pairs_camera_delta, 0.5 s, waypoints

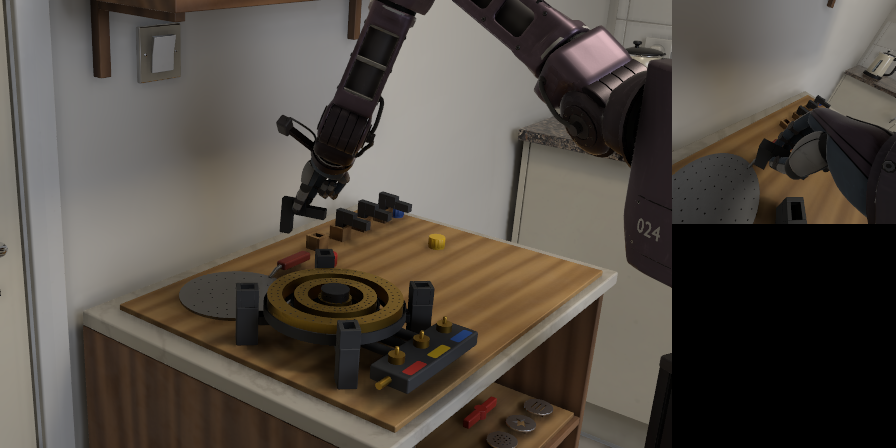R -55 -33 1403, -46 79 40, 25 -32 91, 9, tips 13 28 104, 20 50 105, 6 49 105, -9 35 47, -18 35 43. Base. Camera 613, 5 -94 -34

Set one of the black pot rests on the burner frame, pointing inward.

position x=-34 y=+42 z=-131 rotation rx=+0.8 ry=-15.7 rz=-6.2 grip=-9 thumb thumb_x=+2 thumb_y=+21 thumb_z=-8 index index_x=-2 index_y=-10 index_z=-4 middle middle_x=-1 middle_y=-12 middle_z=-6 ring ring_x=+0 ring_y=+0 ring_z=+0 little little_x=+0 little_y=+0 little_z=+0 | base forward=+0 left=+0 turn_left=+0.0
